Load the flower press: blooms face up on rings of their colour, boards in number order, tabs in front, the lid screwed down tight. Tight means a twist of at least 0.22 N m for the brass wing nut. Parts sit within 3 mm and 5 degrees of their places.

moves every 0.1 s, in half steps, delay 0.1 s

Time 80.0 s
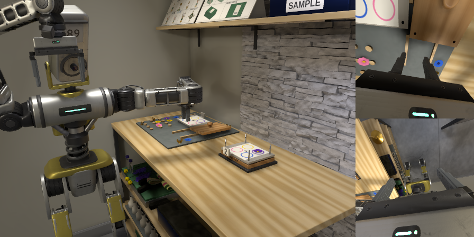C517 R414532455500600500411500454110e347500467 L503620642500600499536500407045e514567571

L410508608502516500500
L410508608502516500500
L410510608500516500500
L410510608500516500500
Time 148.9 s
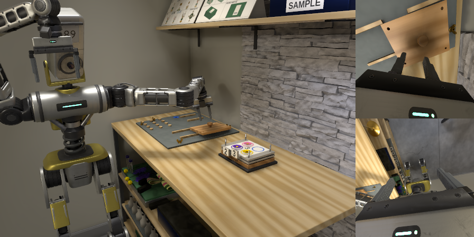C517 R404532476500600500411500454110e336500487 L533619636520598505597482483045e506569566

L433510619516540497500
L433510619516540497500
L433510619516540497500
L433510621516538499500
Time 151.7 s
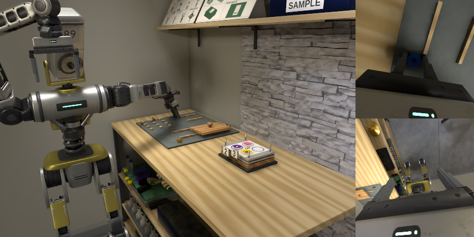C517 R404532476500600500411500454110e336500487 L495638714531593518550500413039e472573633

hold
hold
hold
L492468490500500500497
L487438475500502500500
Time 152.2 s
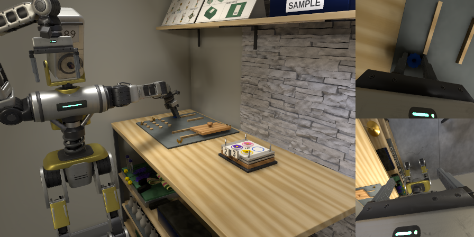C517 R404532476500600500411500454110e336500487 L494637713531593518550500413036e474571632

L510436440500508500500
L536454406500512502500
L555472388500516502500
L563484381498516502500
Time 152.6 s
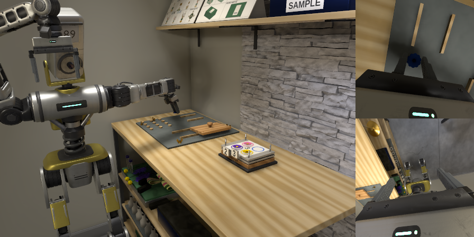C517 R404532476500600499411500454110e336500487 L498625699532593517545501411036e491567615

L565488379498518502500
L565488377498518504500
L567488377498518502500e541512388
L567490379498518502500e530516391
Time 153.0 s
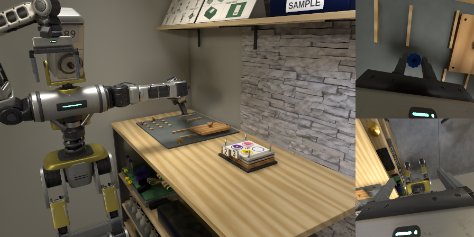C517 R404532476500600499411500454110e336500487 L512622673532594512533501406036e503568592

L567490379498518502500
L567490379498518502500
L567488379498516500500
L565488379498516500500
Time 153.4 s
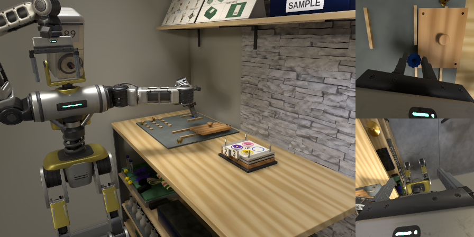C517 R404532476500600500411500454110e336500487 L526620647532594507521501402036e506570568

L565488379498518500500
L565486381500518500500
L565488381500518500500
L565488381498518500500
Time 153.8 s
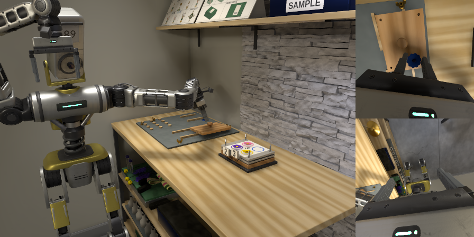C517 R404532476500600500411500454110e336500487 L540617622533594503508501400036e503571548

L565488381498518500500
L565488381500516498500
L565492379500516498500
L565494379498518498500
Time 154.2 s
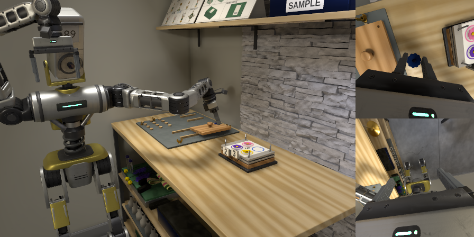C517 R404532476500600500411500454110e336500487 L554615596533594499496500400036e497571535

L565496381498518498500e481492467
L567498381500518498500e483490473
L567500379500518498500
L565502381500516498500
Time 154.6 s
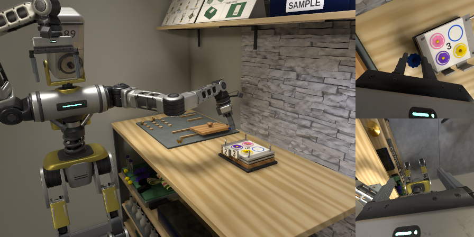C517 R404532476500600500411500454110e336500487 L568614570533594494482500402036e493570529

L563506387500516496500
L562514395498516496500
L557536420498512498500
L548556448
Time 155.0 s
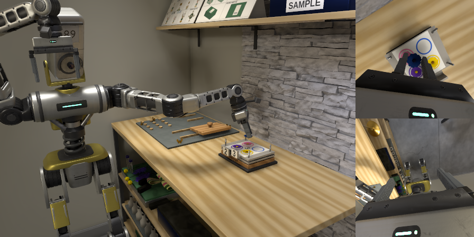C517 R404532476500600500411500454110e336500487 L582616546534594490471500404036e495571532

L531554477500502498500
L516538493
L508518502
hold
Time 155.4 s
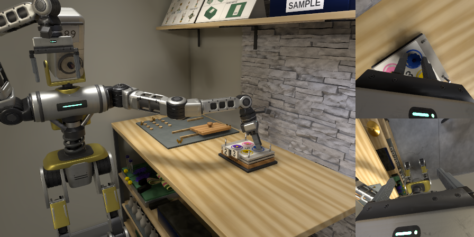C517 R404532476500600500411500454110e336500487 L587626541534593489469500405036e497575536

hold
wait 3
L500502502
hold
hold
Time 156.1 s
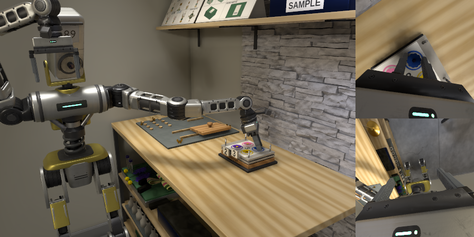C517 R404532476500600500411500454110e336500487 L588626541535593489469500405036e497575537

L500502500500500500512
hold
hold
hold
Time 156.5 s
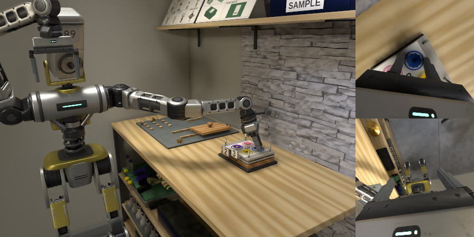C517 R404532476500600500411500454110e336500487 L588627541535593489469500405048e497576537

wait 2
L488468504
L475438513500498502500e485466469
L464438542496492506500e491462478
L457458574494486510500e498474494
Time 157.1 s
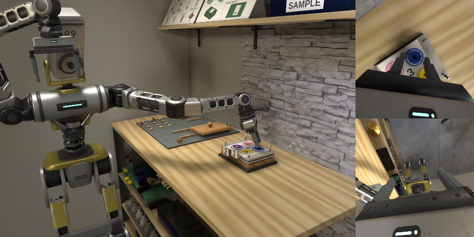C517 R404532476500600500411500454110e336500487 L584618543534593489470500405048e496570532

L456478598495482512500e508480510
L456492604495480514500
L458500606493478516500
L458502604495478516500
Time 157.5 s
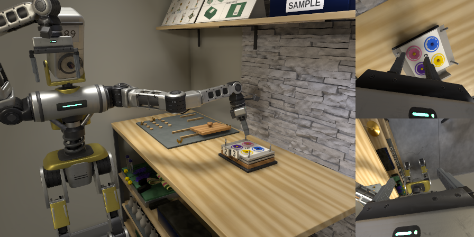C517 R404532476500600500411500454110e336500487 L575614564527596489484493402048e498567536

L458502606495478516500
L458500604495478516500
L458500606497478516500
L458500606497478516500e521494561
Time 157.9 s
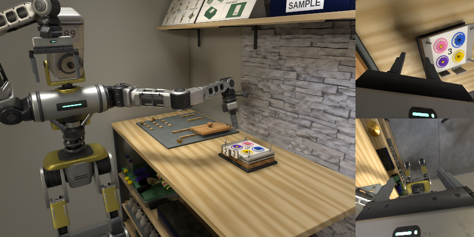C517 R404532476500600500411500454110e336500487 L566614586517598488501487401048e503567548

L460500604497478514500e519494567
L460500604499478514500e517496571
L458502604499478516500e513500578
L458502604499478516500e509500584
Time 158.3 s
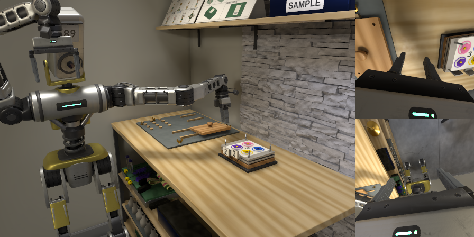C517 R404532476500600500411500454110e336499487 L557614609508599488519487403048e506566563

L458502604499478516500e504500588
L458504604501478514500e500502590
L460520598501478514500e492504586
L463536584500482512500
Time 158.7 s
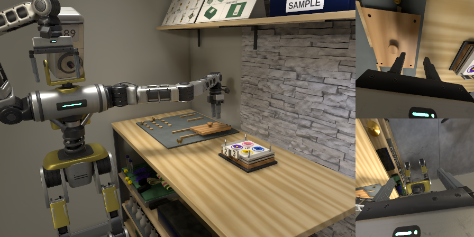C517 R404532476500600500411500454110e336500487 L548616631499599488536489407048e505567582

L476544551500488508500
L489540518
L498524500
hold
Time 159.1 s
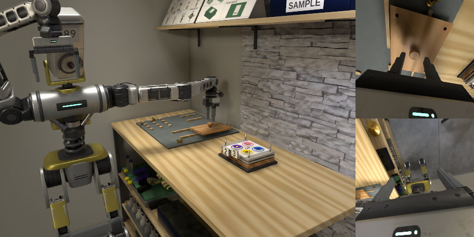C517 R404532476500600500411500454110e336500487 L543624640495599487544491410048e504568588

hold
hold
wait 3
L500500498
hold
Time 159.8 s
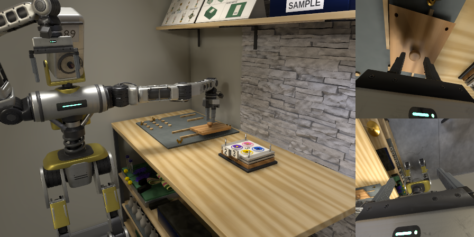C517 R404532476500600500411500454110e336500487 L543624640495599488543491410048e504568588

hold
hold
L500512498
L498524498
L498528498
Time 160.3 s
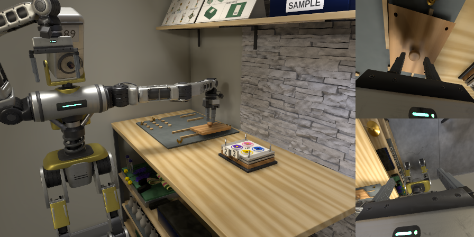C517 R404532476500600500411500454110e336500487 L543626639495599487543491410048e504569588

L498524496
L500516498
L500508500
hold
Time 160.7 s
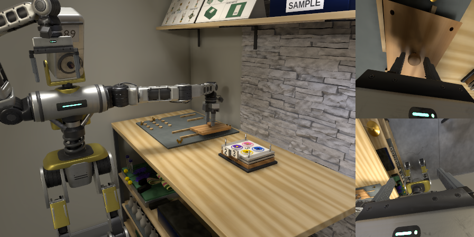C517 R404532476500600500411500454110e336500487 L543630639495599487543491410048e504569587

hold
L500500500500500500460
L500500500500500500460
L500500500500500500469
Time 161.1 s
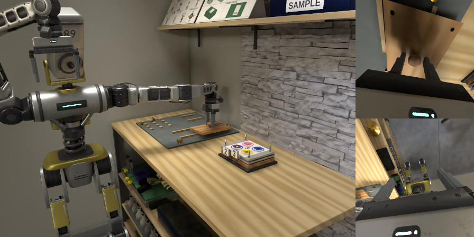C517 R404532476500600500411500454110e336500487 L543631639495599488543491410031e504569587

hold
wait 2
L504468500500498500500
L508436492502492502500
L518424455502476502500
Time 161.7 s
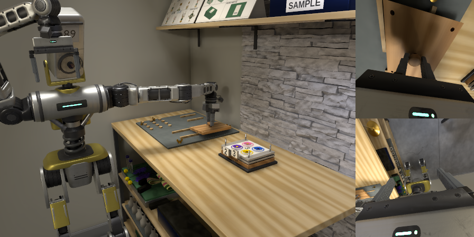C517 R404532476500600500411500454110e336500487 L544626639495599488545491411031e505568587

L530430413502458502500
L539444386504446502500
L539456380504442504500e502482406
L537462378502440504500e494480410
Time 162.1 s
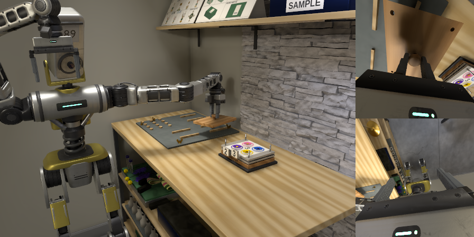C517 R404532476500600500411500454110e336499487 L550613620497599489571494430031e506565568

L537464378500440502500e491480418
L539472376500440502500e487486426
L541484374500440502500e485490433
L541494374502438502500e483494437
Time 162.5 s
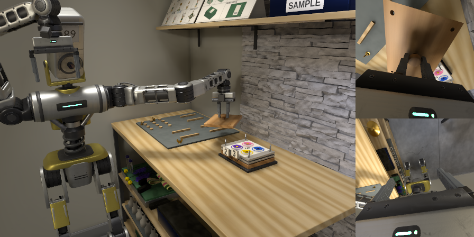C517 R404532476500600500411500454110e336500487 L559607594500599489594497467031e504562552

L541496372500438502500e482494445
L541498372500438502500e482494455
L541500374500438502500
L539504378498440502500
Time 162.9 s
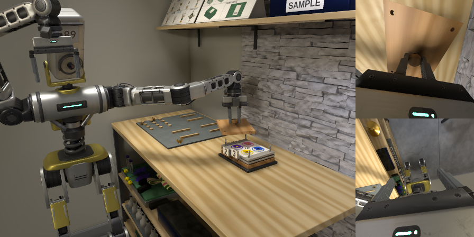C517 R404532476500600500411500454110e336500487 L568606566503600491599498512031e500561542

L536508390498446500500
L525516423498462500500
L512520459498478500500
L505514488
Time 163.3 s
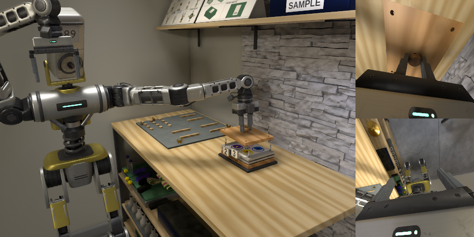C517 R404532475500600500411500454110e336500487 L574609546505600491590499544031e500563541

hold
hold
hold
hold
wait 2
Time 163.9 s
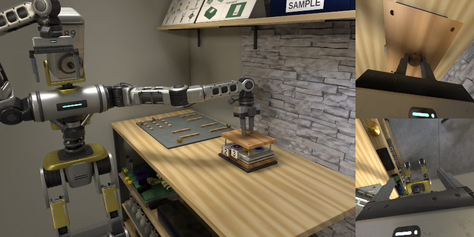C517 R404532476500600500411500454110e336500487 L574610545505599491589500546031e500563542

hold
L498498502
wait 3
L500504500
L502512500
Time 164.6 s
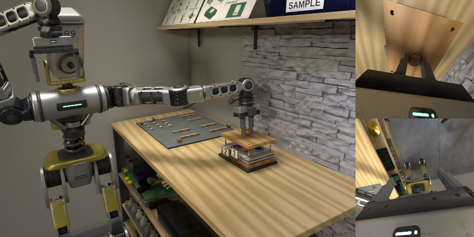C517 R404532476500600500411500454110e336500487 L574610546505599491589500546031e500563541

L502514500
L500512500
hold
hold
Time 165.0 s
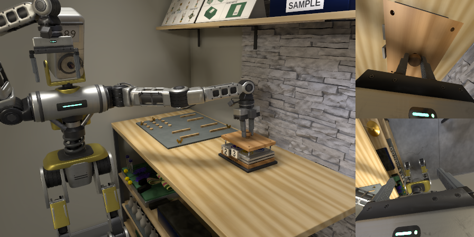C517 R404532476500600500411500454110e336500487 L574614546505599491589500546031e500565541

L500498500
hold
L500500500
L498508500
L498518500
L500524500
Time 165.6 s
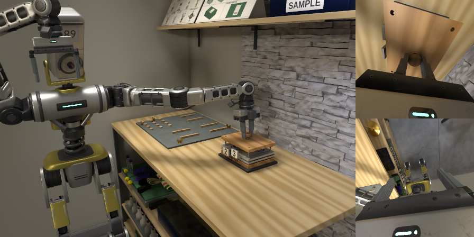C517 R404532476500600500411500454110e336500487 L574615546505599491589500546031e500566541

L500522500
L500512502
hold
hold
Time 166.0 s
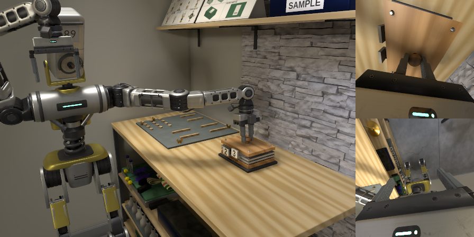C517 R404532476500600500411500454110e336500487 L574619546505599491589500546031e500568541

hold
L500502500
L500506500
hold
L498502500500500500515
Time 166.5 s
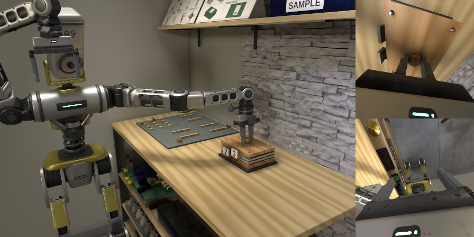C517 R404532476500600500411500454110e336500487 L574620546505599491589500546031e500569541

hold
hold
hold
hold
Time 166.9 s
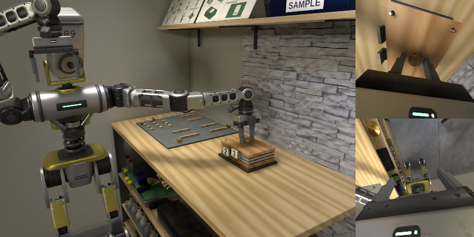C517 R404532476500600500411500454110e336500487 L574620546505599491589500546046e500569541

hold
L498470510500504500500
L497444530504510498500e496466498
L493450576510526492500
L491474614513544487500
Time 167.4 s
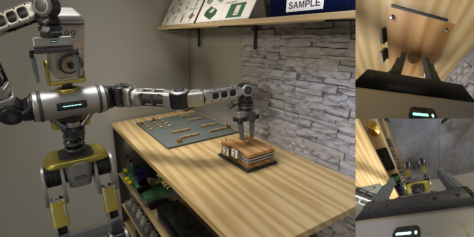C517 R404532476500600500411500454110e336499487 L574613550506600493591497541046e500564540

L494498636517552487500
L494510638520554489500
L492518638522556491500e511520532
L492522636524556491500
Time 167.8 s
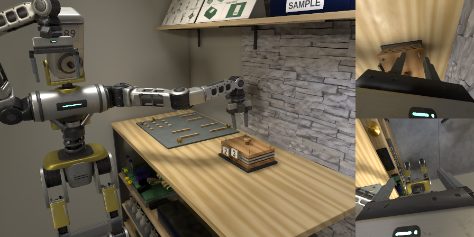C517 R404532476500600500411500454110e336500487 L572613579514599502599486503046e502568545

L492524636524554491500
L494524636526554493500
L494522636526554495500
L492522636526552497500
